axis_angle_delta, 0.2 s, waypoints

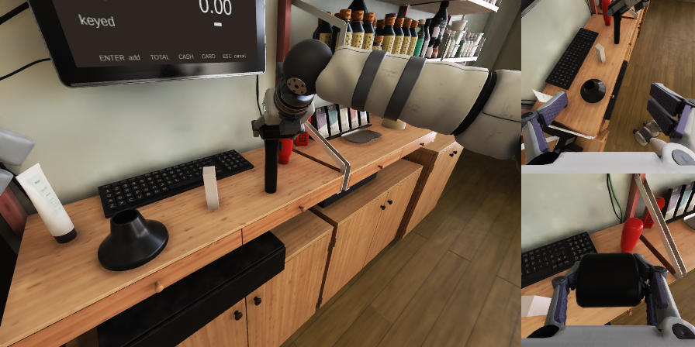R 659 -26 163, 77 14 -63, 18 -98 0, 76. L 320 229 261, 61 -34 -71, -54 -84 -6, 120. Camera 151 1 330, 87 1 -49, 1 -100 0

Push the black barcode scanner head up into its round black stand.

right position: -1.0 0.0 4.0; rotation: 0.40 0.88 -0.27 0.1; gripper: 6.4
left position: 0.0 0.0 0.0
